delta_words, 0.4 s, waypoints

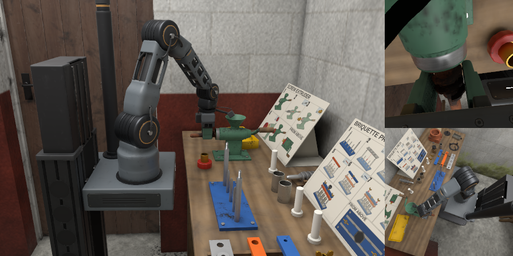R 65 463 1268, 0 100 -1, 7 -1 -100, 36. Base. Camera 1366, 0 32 95, 100 -1 0

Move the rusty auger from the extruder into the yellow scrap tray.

R left 68 up 4 away 2 cw 2 close 36 B500500500
